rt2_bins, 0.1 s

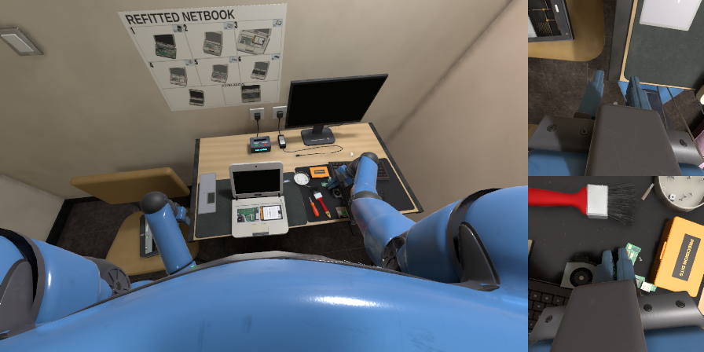R 489 -384 773, -10 54 -83, 88 44 18, 9. L 331 325 855, 0 1 -100, -1 -100 -1, 34. Base. Head -5 60. Camera 97 -6 1614, 49 -4 -87, -8 -100 0

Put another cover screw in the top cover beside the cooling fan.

0 127 130 128 128 128 128 230 128 128 128 128 128 128 162 128 128 128 128 128
